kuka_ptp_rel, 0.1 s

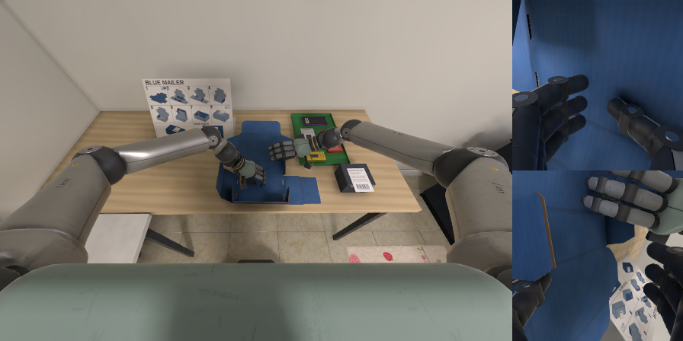R joints 68 43 -92 76 -35 38 20, 596 -95 107, 2 86 -52, -35 49 80, 94, tips 0 -57 145, 23 55 147, 0 55 147, -23 55 147. L joints 65 29 -88 88 -54 -4 49, 517 -8 28, -1 -50 -87, 4 87 -50, 18, tips 0 18 144, 23 -18 146, 0 -18 147, -23 -18 147. Torso joints 783. Base. Head 0 56. Camera 126 0 697, 56 0 -83, 0 -100 0

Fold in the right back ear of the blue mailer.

R: PTP_REL {A1 -0.78, A2 1.64, A3 0.35, A4 2.48, A5 1.15, A6 -0.83, A7 -1.17}
R: GRIP(94.5)
L: GRIP(29.4)
